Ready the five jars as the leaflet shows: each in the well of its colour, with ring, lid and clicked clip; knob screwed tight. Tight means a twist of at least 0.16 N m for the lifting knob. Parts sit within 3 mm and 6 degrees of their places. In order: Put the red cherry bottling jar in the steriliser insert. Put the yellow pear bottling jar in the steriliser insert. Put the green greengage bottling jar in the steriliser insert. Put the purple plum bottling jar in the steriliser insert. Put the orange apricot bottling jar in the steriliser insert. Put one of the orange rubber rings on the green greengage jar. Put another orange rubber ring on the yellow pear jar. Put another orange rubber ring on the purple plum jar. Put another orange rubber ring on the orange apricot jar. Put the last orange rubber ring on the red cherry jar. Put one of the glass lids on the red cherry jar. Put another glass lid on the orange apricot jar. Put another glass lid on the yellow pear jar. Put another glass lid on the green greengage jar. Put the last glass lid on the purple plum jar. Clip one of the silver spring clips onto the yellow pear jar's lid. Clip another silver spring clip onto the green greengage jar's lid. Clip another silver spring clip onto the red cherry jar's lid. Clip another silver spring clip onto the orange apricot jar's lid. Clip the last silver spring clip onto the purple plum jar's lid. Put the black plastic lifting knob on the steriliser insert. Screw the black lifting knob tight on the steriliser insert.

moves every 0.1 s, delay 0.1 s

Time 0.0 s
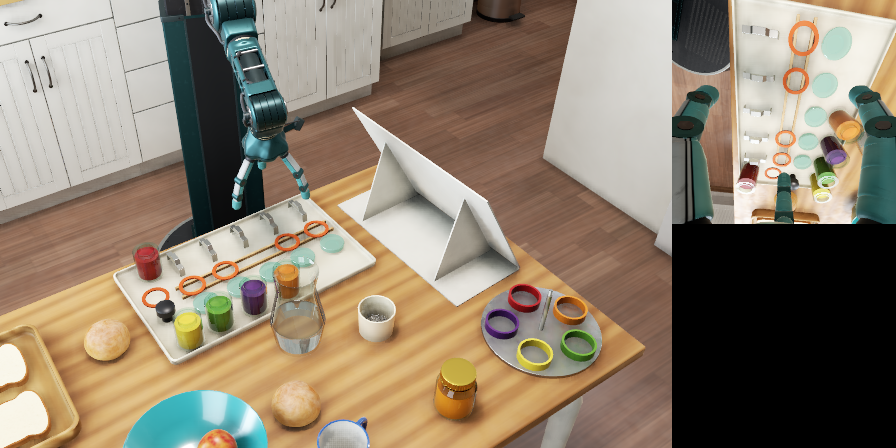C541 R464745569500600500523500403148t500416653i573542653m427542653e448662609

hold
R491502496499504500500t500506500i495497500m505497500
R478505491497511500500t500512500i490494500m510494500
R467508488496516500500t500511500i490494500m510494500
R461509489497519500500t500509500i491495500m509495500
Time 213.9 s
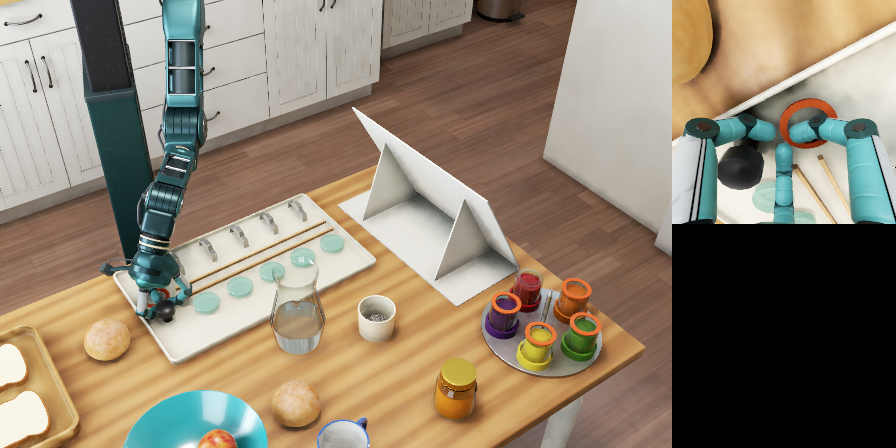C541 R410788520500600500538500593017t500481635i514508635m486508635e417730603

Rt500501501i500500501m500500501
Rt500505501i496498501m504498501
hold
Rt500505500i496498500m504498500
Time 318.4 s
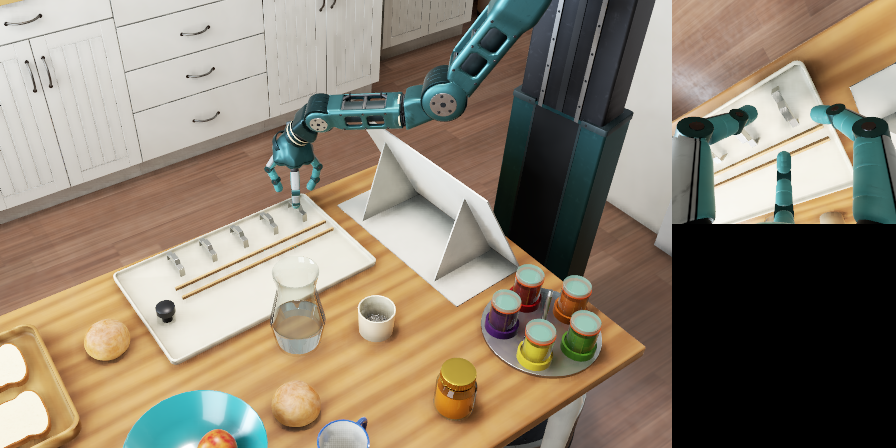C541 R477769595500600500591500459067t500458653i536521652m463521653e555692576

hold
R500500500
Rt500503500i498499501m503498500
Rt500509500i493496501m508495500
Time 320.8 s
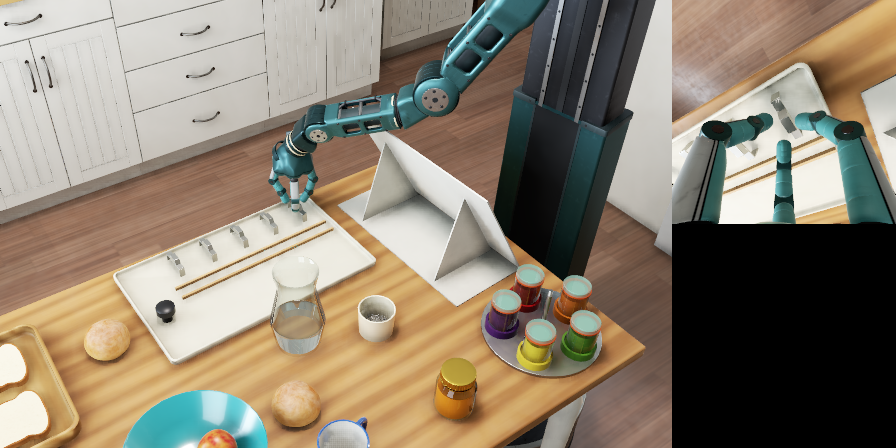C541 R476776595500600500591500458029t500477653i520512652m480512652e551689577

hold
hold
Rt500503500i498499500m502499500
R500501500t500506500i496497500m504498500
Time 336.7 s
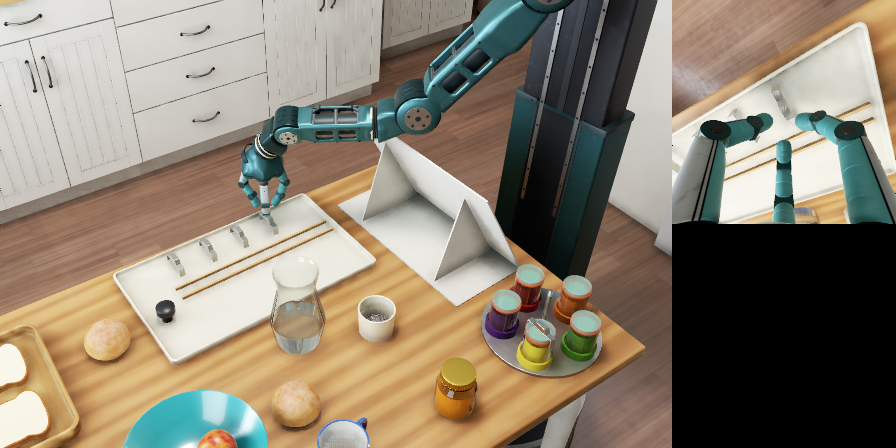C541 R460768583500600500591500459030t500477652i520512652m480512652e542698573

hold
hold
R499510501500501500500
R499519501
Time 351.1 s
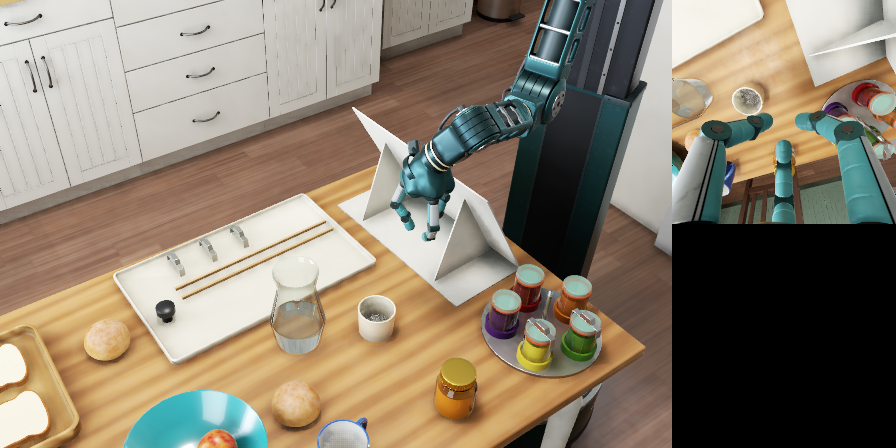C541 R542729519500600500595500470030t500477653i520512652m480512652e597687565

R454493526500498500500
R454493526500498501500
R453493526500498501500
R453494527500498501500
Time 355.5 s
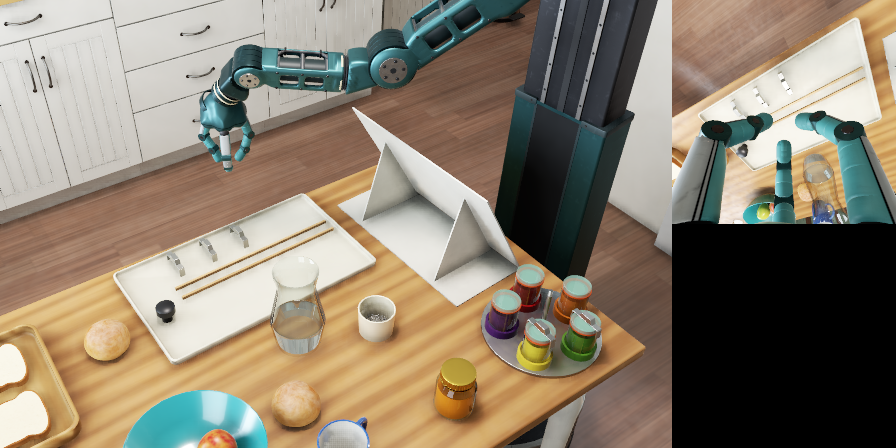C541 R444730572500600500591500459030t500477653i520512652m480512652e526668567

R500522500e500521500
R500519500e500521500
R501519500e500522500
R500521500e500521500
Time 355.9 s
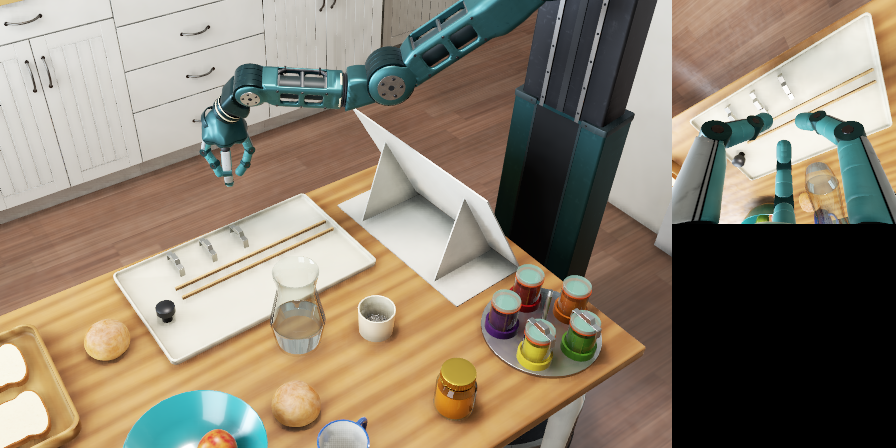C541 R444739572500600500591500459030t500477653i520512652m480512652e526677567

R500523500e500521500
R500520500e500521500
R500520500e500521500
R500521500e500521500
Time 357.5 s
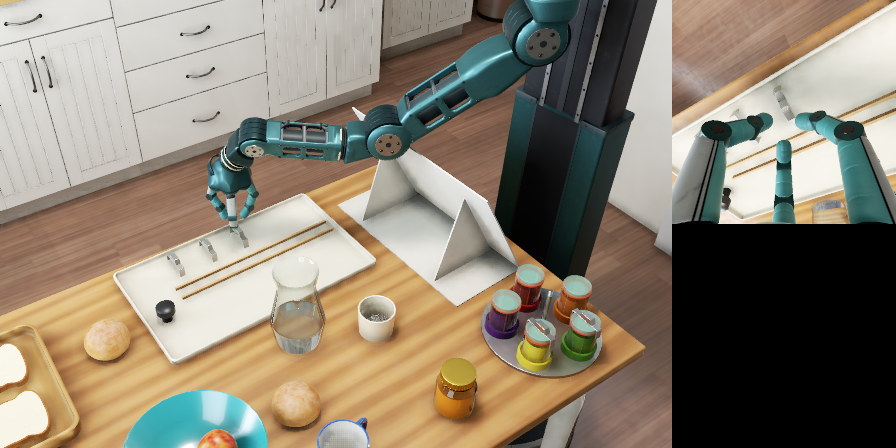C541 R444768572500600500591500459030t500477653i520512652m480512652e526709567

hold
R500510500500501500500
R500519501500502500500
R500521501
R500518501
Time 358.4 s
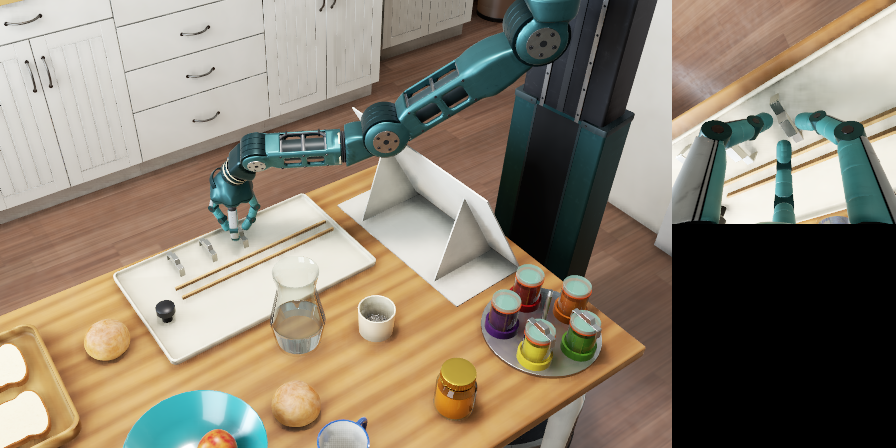C541 R444777572500600500591500458030t500477653i520512652m480512652e525708567

R500501500t500504500i498499500m502499500
Rt500506500i496497500m504498500
Rt500506500
Rt500505500i495497500m504498500
Ri496498500m504498500
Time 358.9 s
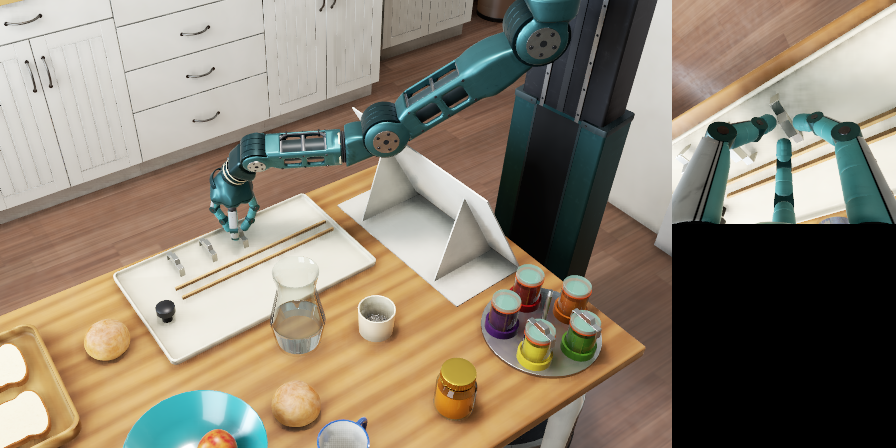C541 R444777572500600500591500458022t500482653i517510653m483510652e525707567

R500499500i499499499m501500500
R500491500500501500500t500504498i495497497m504498498
R501481500500503500500t500506497i493496496m506497497
R501473499500507500500
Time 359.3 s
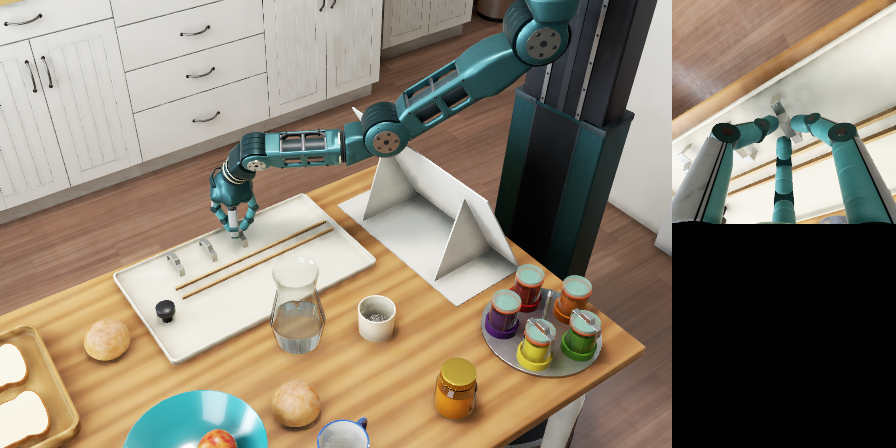C541 R444776572500600500590500457017t500484653i515509652m485509652e525708567

R502471499500512500500t500506498i493496497
R503471499500515500500i492495497m505497498
R503473500500516499500t500504499i493496497
R502475500500516499500
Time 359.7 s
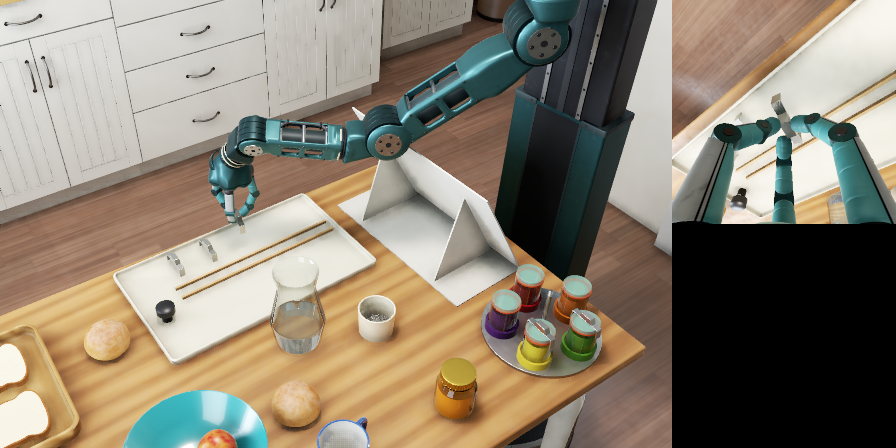C541 R445764572499600500583501444014t500487652i515509652m486508652e526708566

R502477499500514500500t500503498
R502483499500511500500
R502488499500508499500
R501493500500504499500
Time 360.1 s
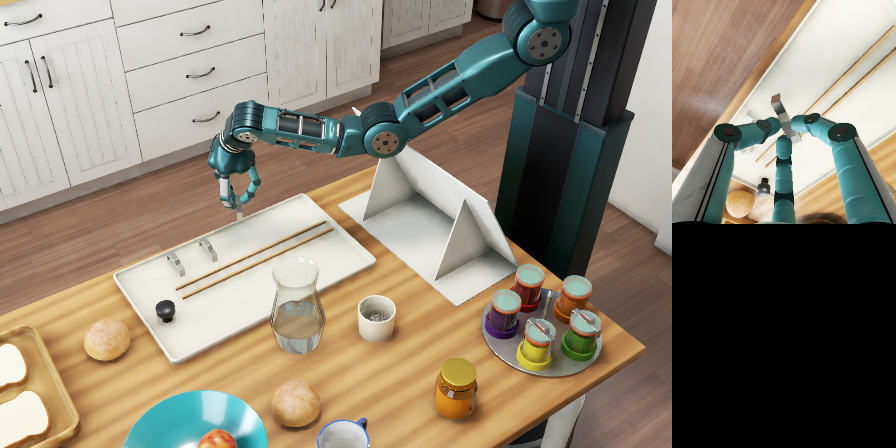C541 R446755572499600500570501428014t500487652i515509653m486508652e524706564

hold
Ri492496496m505499498
Rm505499498
Rm505499498
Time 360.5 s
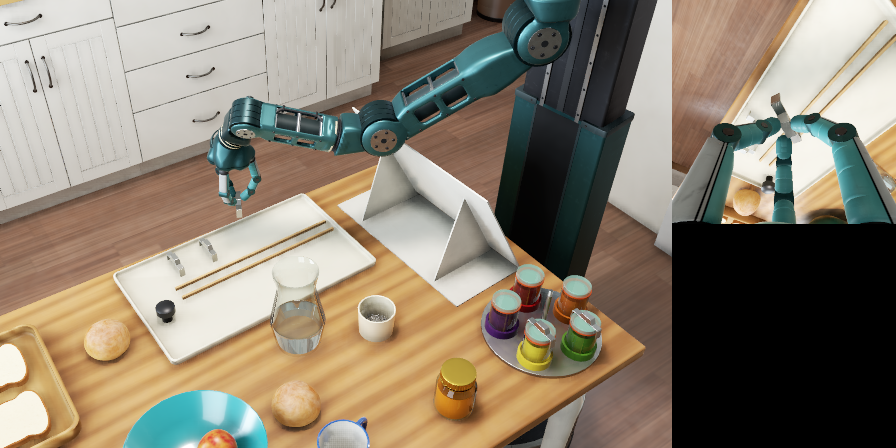C541 R446753572500600500567500426014t500487652i515509652m486508652e523705564

R500495500m506499498e500495500
R500487500m506499498e500487500
R500482500m506499497e500482500
R501483500m506499497e500483500
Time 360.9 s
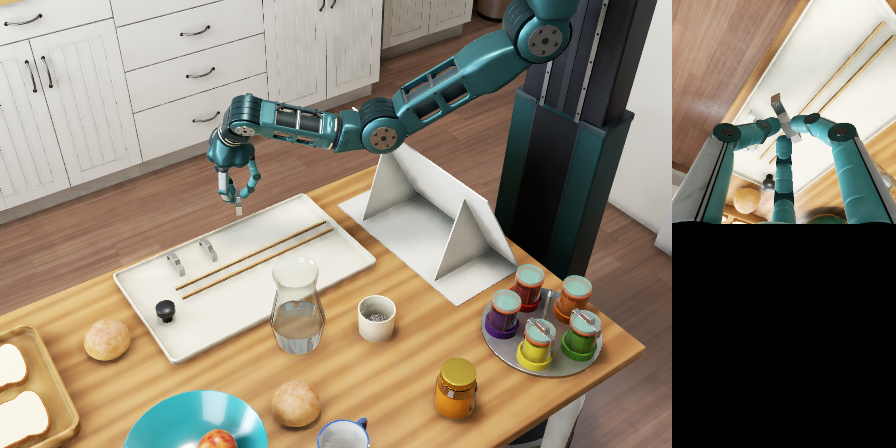C541 R446750572500600500567500426014t500487652i515509652m486508652e523702564

R501490500i492496496m506499497e500489500
Ri492496496m505500498
Rt500503499i492496496m505500498
Ri492496496m506500498
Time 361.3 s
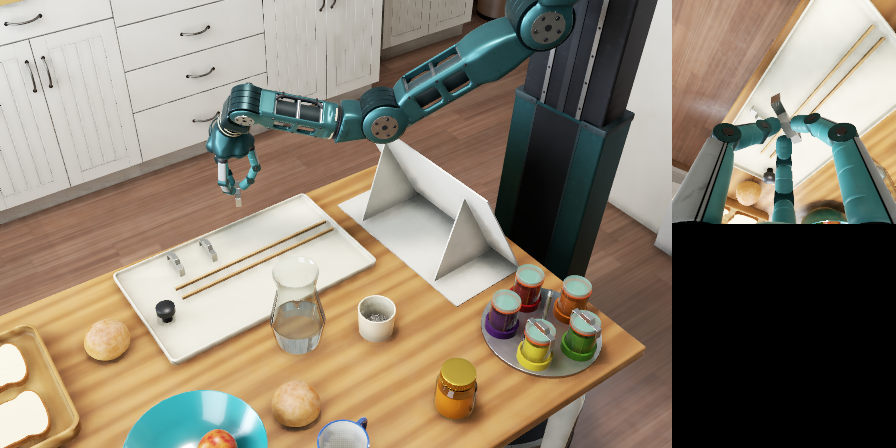C541 R446746572500600500567500426014t500487652i515509652m486508651e523697564

Ri492496496m506500498
Ri492496496m506500498
Ri492496496m506500498 B496500505
Ri492496496m506500498 B485500516
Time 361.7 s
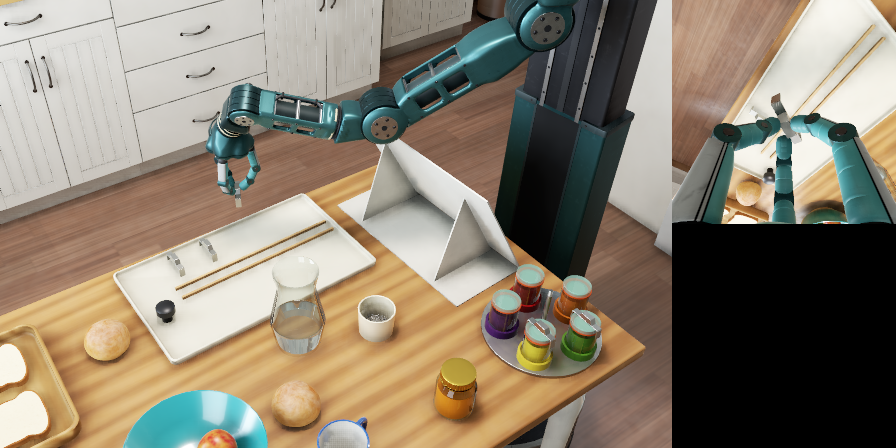C541 R446746572500600500567500426014t500487652i515509652m486508651e523697564

Ri492496496m506500498 B470499532
R503498501t500502499i492496496m506500498 B456498546
R504496501i492496496m506500498 B447497556
R503497501i492496496m506500498 B442497561
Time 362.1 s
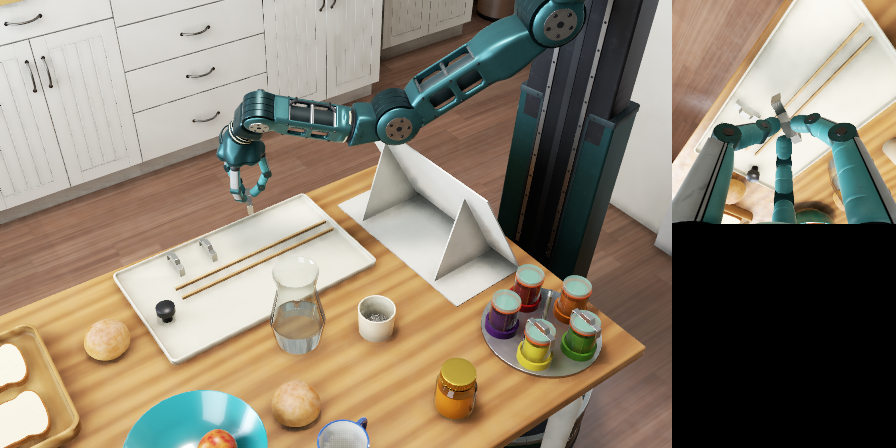C541 R455747565500600500573500432014t500487652i515509652m486508651e533697565

R501499500i492496496m506500498 B441497562
Ri492496496m506500498 B444497558
Ri491496496m506500498 B452498550
R499501500i491496496m506500498 B465498537
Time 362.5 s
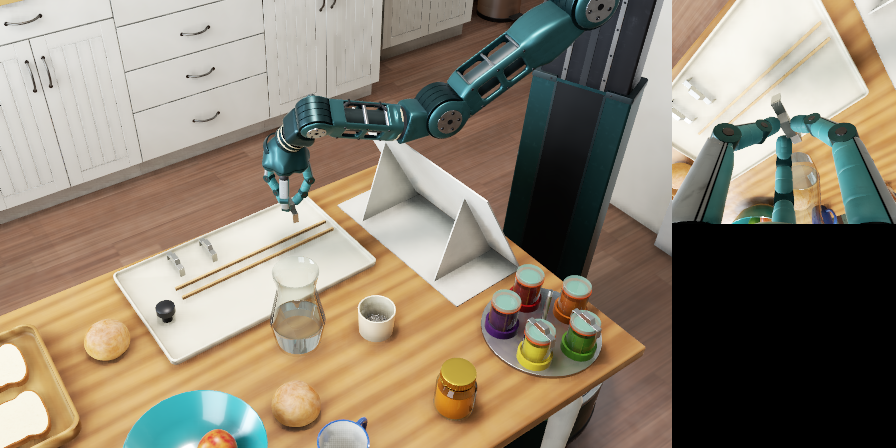C541 R478746557500600500584500446014t500486652i515509652m486508651e554697570

Ri491496496m506500498 B479499522
R497502498i491496496m506500498 B492500509
Ri491496496m506500498 B497500507
R498502499i491496496m506500498 B496500516
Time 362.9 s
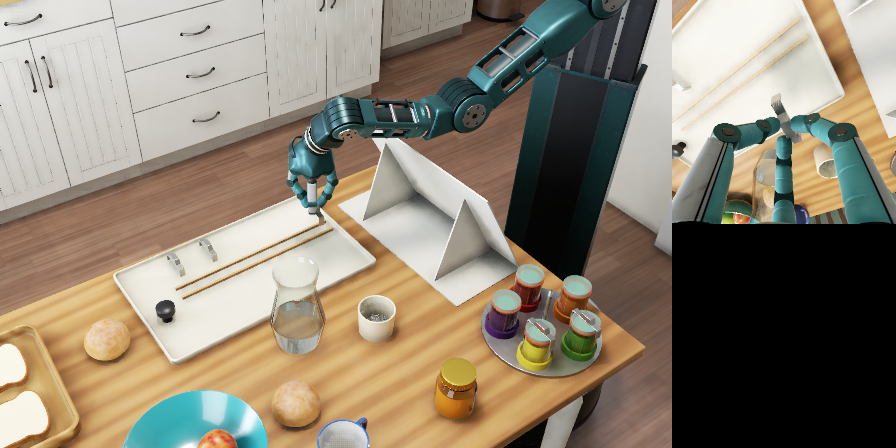C541 R488745555499600500588500452014t500486652i515509652m486508651e563697573

R501500500i491496496m506500498 B491499529
Ri491496496m506500498 B488499540
Ri491496496m506500498 B485499549
R501499500i491496496m506500498 B482499556
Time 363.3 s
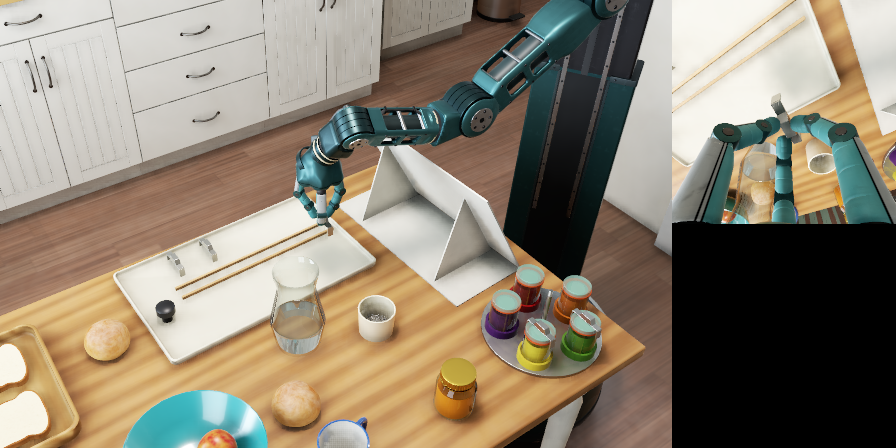C541 R495746546500600500591500459014t500486652i515509652m486508651e568697570

R500501498i491496496m506500498 B480498563
Ri491496496m506500498 B478498570
Ri491496496m506500498 B477498574
Ri491496496m506500498 B475498577
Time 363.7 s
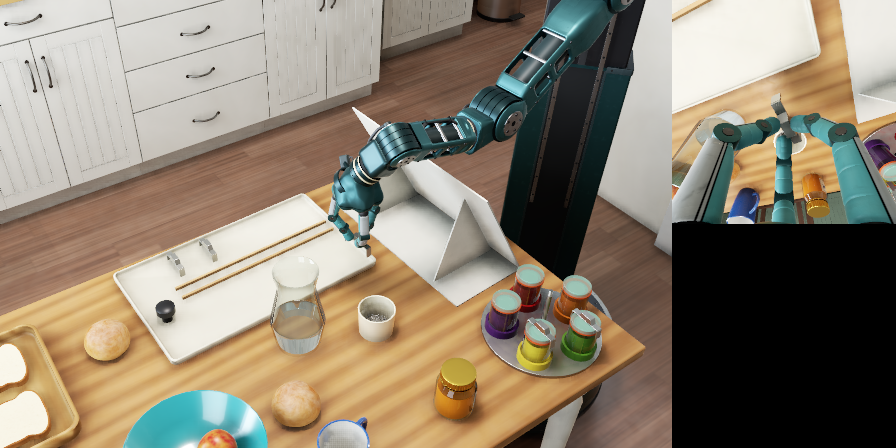C541 R511746530500600500597500474014t500486652i515509652m486508651e582697566

Ri491496496m506500498 B475498579
R500500500i491496496m506500498 B475498581
Ri491496496m506500498 B475498580
Ri491496496m506500498 B475498578
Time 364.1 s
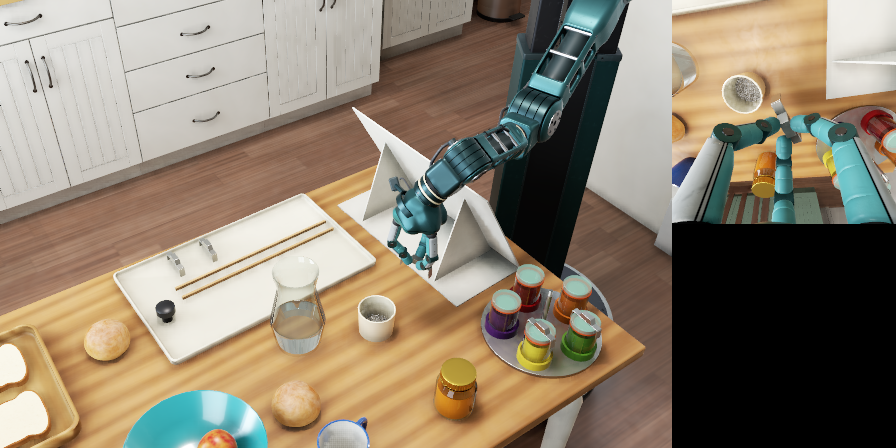C541 R543746512500600500600500501014t500486652i515509652m486508651e600697565

Ri491496496m506500498 B477498574
Ri491496496m506500498 B478498569
Ri491496496m506500498 B480498563
R499500500i491496496m506500498 B483498555
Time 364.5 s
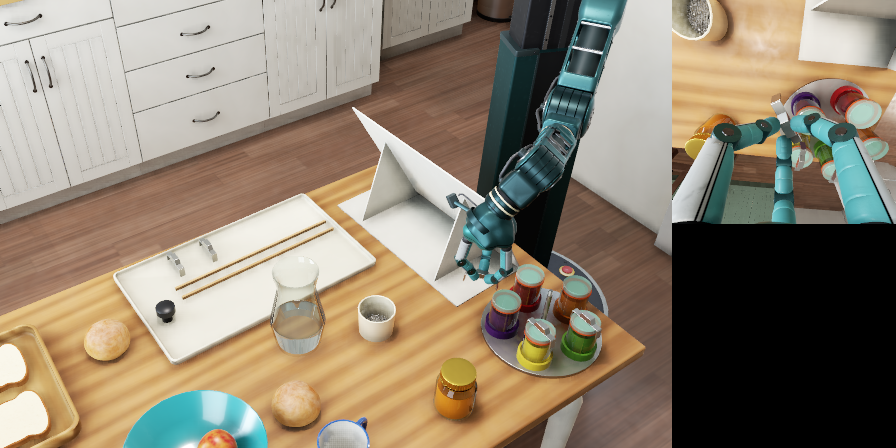C541 R573746504500600500597500523014t500486652i515509652m486508651e617697568

Ri491496496m506500498 B486499547
Ri491496496m506500498 B488499538
R499500499i491496496m506500498 B491499529
R499500500i491496496m506500498 B495499519
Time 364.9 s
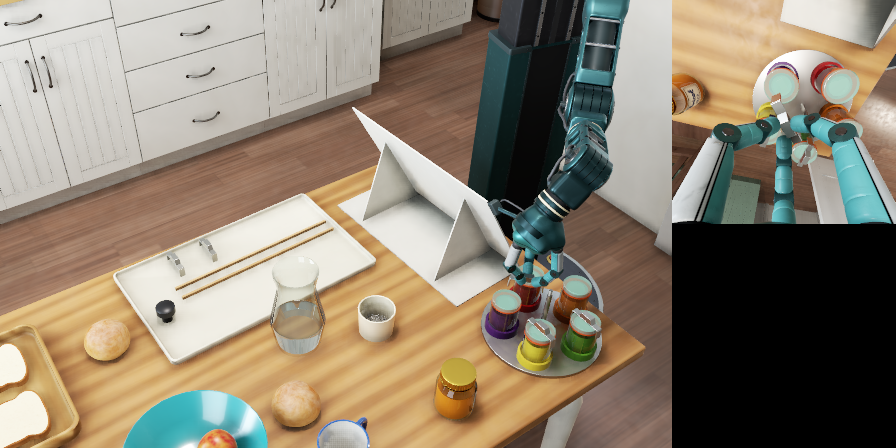C541 R591746502500600500594500535014t500486652i515509652m486508651e627697572

Ri491496496m505500498
R499501500i491496496m505500498
R499501499i491496496m506500498
Ri491496496m506500498
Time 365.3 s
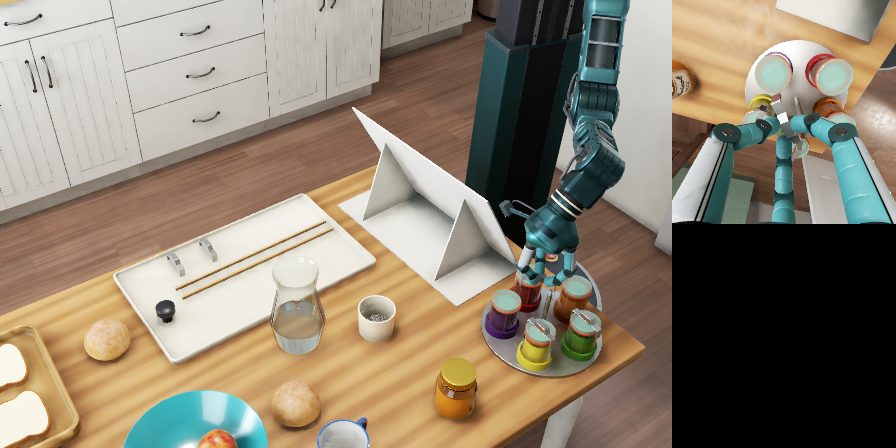C541 R597746502500600500592500539014t500486652i515509652m486508651e629697573

Ri491496496m505500498
Ri491496496m505500498
Ri491496496m505500498
Ri491496496m505500498
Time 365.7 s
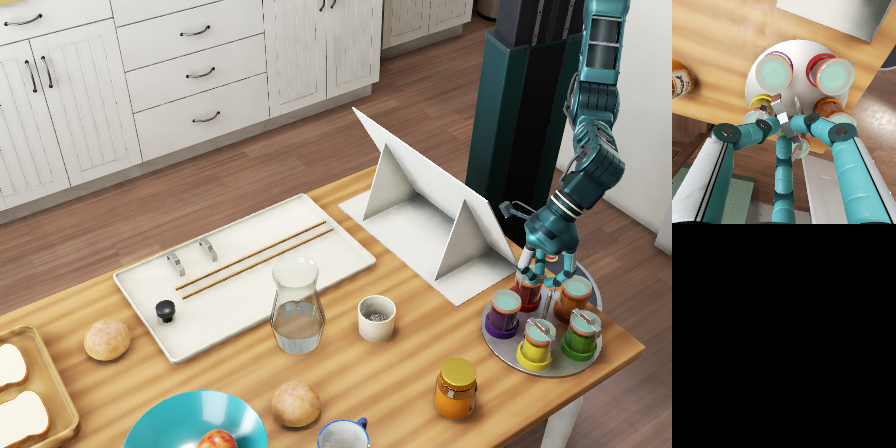C541 R597746502500600500592500539014t500486652i515509652m486508651e629697572

Ri491496496m505500498
Ri491496496m505500498
Ri491496496m505500498
R500499502500502500500i491496496m505500498 B500500500
R500499505500506500500i491496496m505500498
R501499509500510500500i491496495m505500498
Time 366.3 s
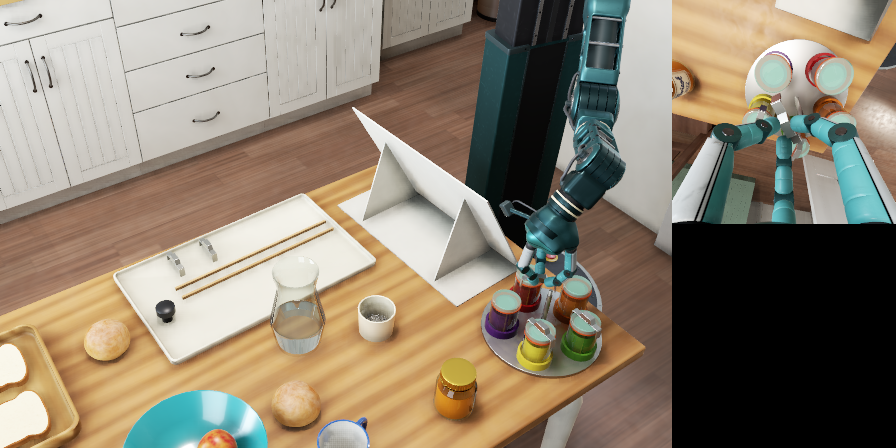C541 R597746502500600500593500538014t500486652i515509652m486508651e629697572

R502499512500513500500i491496496m505500499
R502498513500516500500i491496496m505500499
R502498514500517500500i491496496m506500498
R501500515501517500500i491496496m506500498
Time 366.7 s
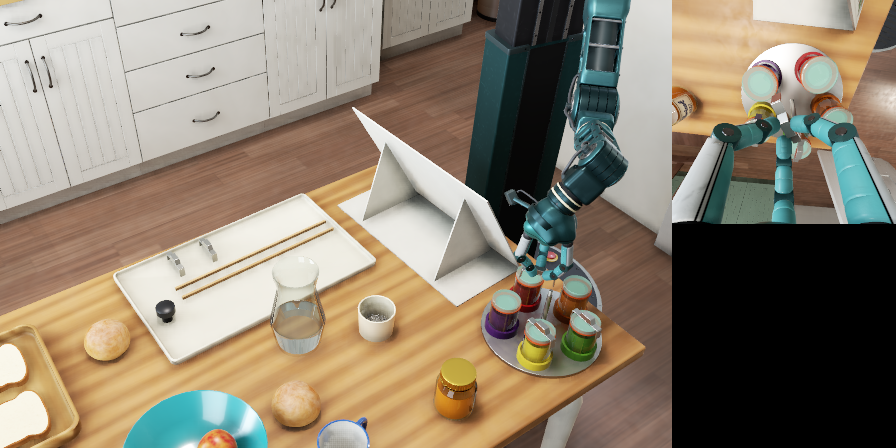C541 R598745507500600499598500518014t500486652i515509652m486508652e630699574

R501501515501517500500i491496496m506500498
R501502515500517500500i491496496m506500498
R502505515500517500500i491496496m506500498
R502508515501518500500i491496496m505500498
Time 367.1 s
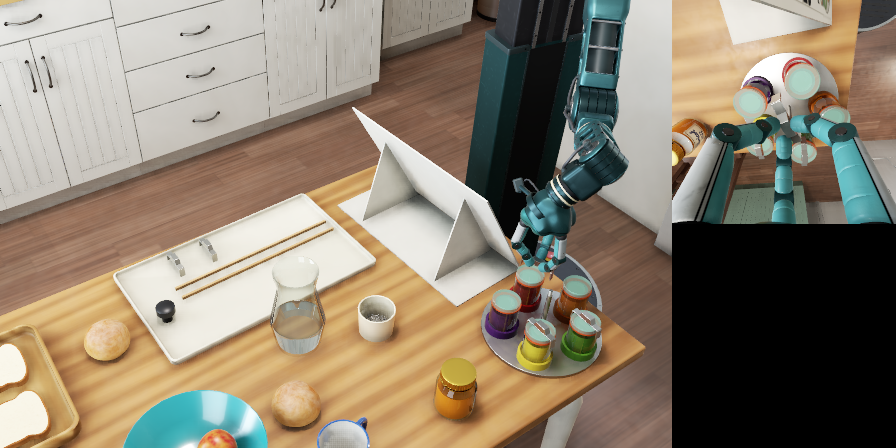C541 R598746514500600499600500492014t500486652i515509652m486508652e631702575

R502509515501518500500i491496496m505500498
R502510514501517500500i491496496m506500498
R501511514500516500500i491496496m506500498
R501512512500514500500i491496496m506500498
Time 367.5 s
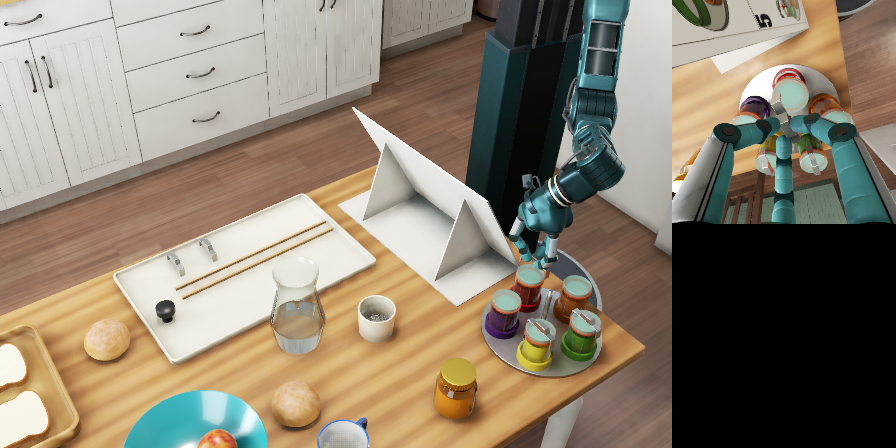C541 R599750520500600500594500467014t500486652i515509652m486508652e631704577

R501512509501511499500i491496496m505500498
R501509506501506499500i491496496m505500498
R500505503i491496496m506500498
R500501500500501500500i491496496m506500498
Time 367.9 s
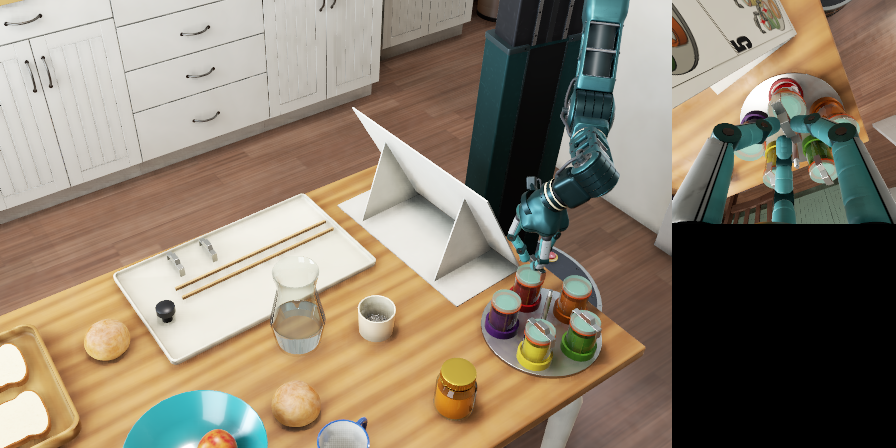C541 R599754523500600500589500455014t500486652i515509652m486508652e631705579

Ri491496496m506500498
Ri491496496m505500498
R500501500500498500500i491496496m505500498
R500504500500496500500i491496496m506500498
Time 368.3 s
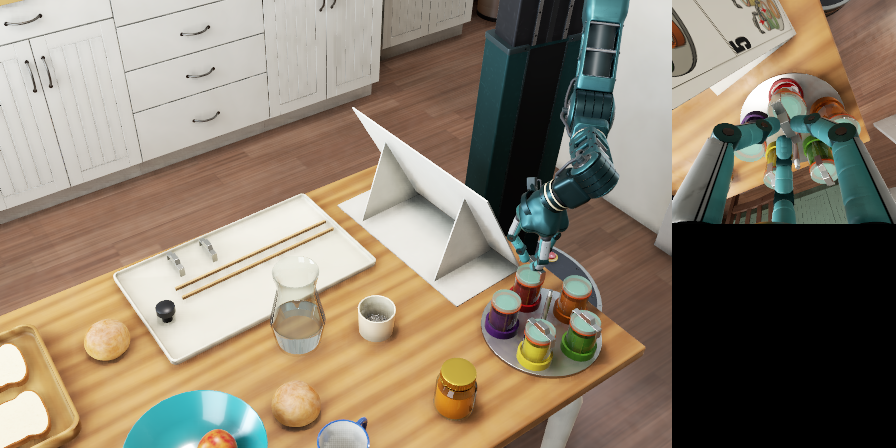C541 R599754523500600500589500454014t500486652i515509652m486508652e631705579

R500509500500495500500i491496496m506500498
R501514500500496500500i491496496m506500498
R501516500499497500500i491496496m505500498
R500515500i491496496m505500498
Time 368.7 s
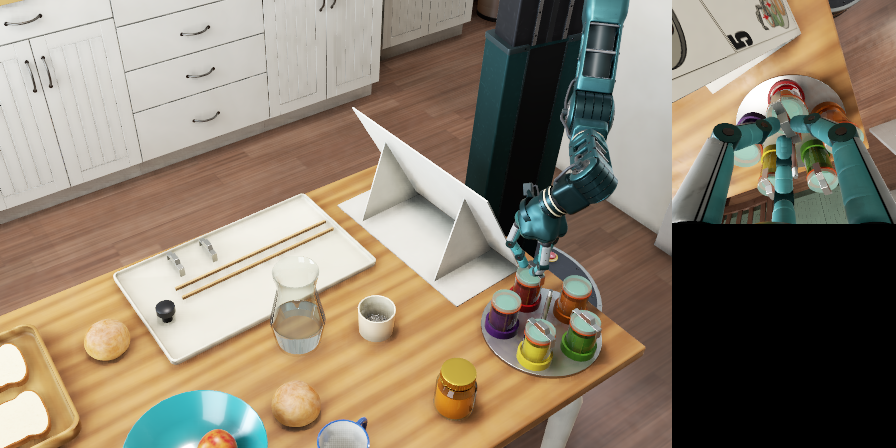C541 R599759523500600500592500460014t500486652i515509652m486508652e631706580

R500510500i491496496m506500498
R500505500i491496496m505501498
Rt501502499i491496496m505501499
Rt501502499i491496496m505501499
